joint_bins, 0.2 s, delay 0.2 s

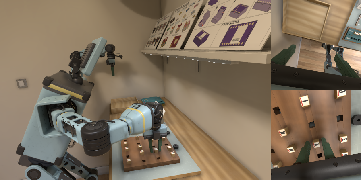R joints 120 61 -89 102 90 -91 -48, 507 -351 56, 0 0 -100, 100 -2 0, 32. L joints 37 134 15 105 139 -97 21, 358 394 352, 0 0 -100, 0 -100 0, 110. Torso joints 368. Base. Camera 326 -1093 554, 14 96 -24, 98 -16 -8

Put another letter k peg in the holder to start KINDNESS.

128 128 128 128 128 128 128 0 128 128 128 128 128 128 128 255 128 128 128 128
